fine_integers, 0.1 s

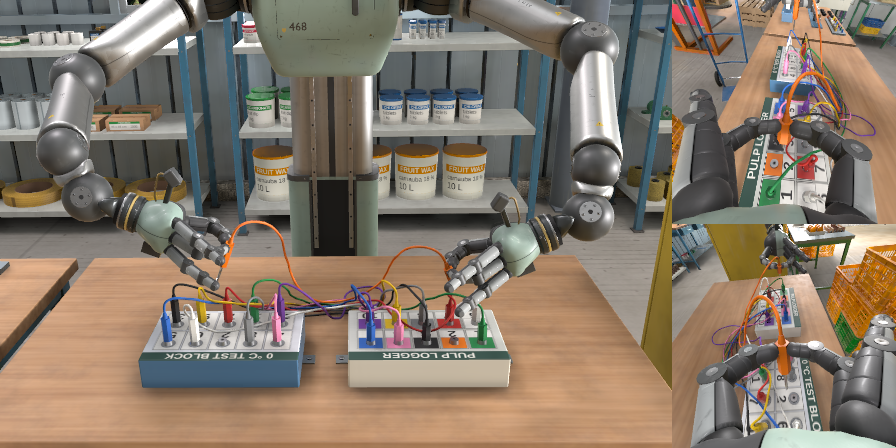R 582 -140 227, 2 93 -37, 100 -2 0, 7, tips 0 -15 129, 23 95 135, 0 10 131, -23 89 139. L 581 206 182, 4 -92 -39, -100 -5 2, 7, tips 0 15 128, 23 -86 142, 0 -10 130, -23 -86 142. Base. Camera 1563 67 671, -92 -3 -38, -3 100 -2
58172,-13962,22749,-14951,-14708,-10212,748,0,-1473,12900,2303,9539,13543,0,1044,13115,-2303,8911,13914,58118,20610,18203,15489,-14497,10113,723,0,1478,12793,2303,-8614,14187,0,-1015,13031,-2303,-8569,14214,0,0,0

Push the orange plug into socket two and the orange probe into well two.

59386,-13422,18701,-14214,-13950,-10799,0,0,-74,12001,2303,9523,13576,0,-1156,11515,-2303,8824,14018,59304,20425,14447,14739,-13735,10691,0,0,178,11993,2303,-8893,13995,0,1085,11531,-2303,-8875,14004,14,-2,0
